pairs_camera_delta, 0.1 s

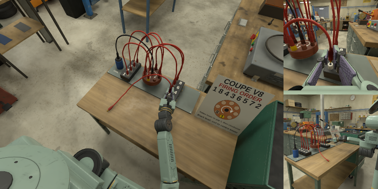R 174 -21 853, 27 -72 64, 96 23 -14, 14. Base. Camera 851, -1 -51 -86

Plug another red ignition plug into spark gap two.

position x=+0 y=+0 z=+4 rotation rx=+0.0 ry=+0.2 rz=-0.2 grip=-14 | base forward=+0 left=+0 turn_left=+0.0
